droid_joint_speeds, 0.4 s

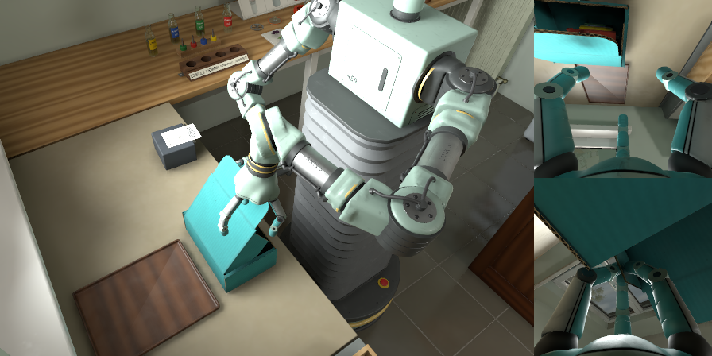R joints 33 32 -94 114 -24 -107 103, 479 -112 126, 100 0 -2, 1 50 87, 0, tips 0 -7 146, 8 6 147, -6 2 145. L joints 87 29 -80 106 117 -118 58, 522 112 268, 22 0 -98, -53 84 -12, 104, tips 0 60 147, 52 -30 147, -52 -30 147. Torso joints 448. Base. Camera 789 549 989, -39 -54 -75, -83 56 2

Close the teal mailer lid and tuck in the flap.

[0.00, 0.00, 0.00, 0.00, 0.00, 0.00, 0.00, 0.93, 0.000, 0.000, 0.000, 0.000, 0.000, 0.000, 0.000, 0.000, 0.000, 0.01, -0.41, -0.05, -0.35, 0.21, -0.04, 0.01, 0.26, 0.000, 0.000, 0.000, 0.000, 0.000, 0.000, 0.000, 0.000, 0.000, -0.001, 0.000, 0.000, 0.000]
